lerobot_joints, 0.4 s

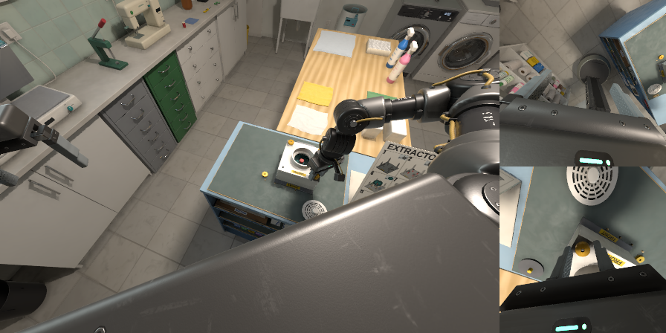R joints 78 64 -109 122 -67 -20 143, 353 -394 116, 0 0 -100, -4 100 0, 40. L joints -47 137 72 128 -81 32 172, 411 280 453, 0 0 -100, 0 -100 0, 110. Torso joints 941. Base. Head -20 58. Camera 115 -24 742, 50 -18 -85, -34 -94 0
{"right_j1.pos": 77.7, "right_j2.pos": 63.8, "right_j3.pos": -109.2, "right_j4.pos": 122.4, "right_j5.pos": -66.6, "right_j6.pos": -20.3, "right_j7.pos": 142.8, "right_grip.pos": 37, "left_j1.pos": -47.1, "left_j2.pos": 137.2, "left_j3.pos": 72.2, "left_j4.pos": 127.7, "left_j5.pos": -80.9, "left_j6.pos": 31.8, "left_j7.pos": 172.4, "left_grip.pos": 100, "t1.pos": 940.8, "forward.pos": 0.0, "left.pos": 0.0, "turn_left.pos": 0.0, "pan.pos": -19.9, "tilt.pos": 58.0}

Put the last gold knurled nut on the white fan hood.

{"right_j1.pos": 82.3, "right_j2.pos": 61.5, "right_j3.pos": -107.5, "right_j4.pos": 125.3, "right_j5.pos": -71.7, "right_j6.pos": -16.7, "right_j7.pos": 146.1, "right_grip.pos": 37, "left_j1.pos": -47.2, "left_j2.pos": 137.1, "left_j3.pos": 72.1, "left_j4.pos": 127.5, "left_j5.pos": -81.0, "left_j6.pos": 31.7, "left_j7.pos": 172.2, "left_grip.pos": 100, "t1.pos": 940.9, "forward.pos": 0.0, "left.pos": 0.0, "turn_left.pos": 0.0, "pan.pos": -19.8, "tilt.pos": 58.0}
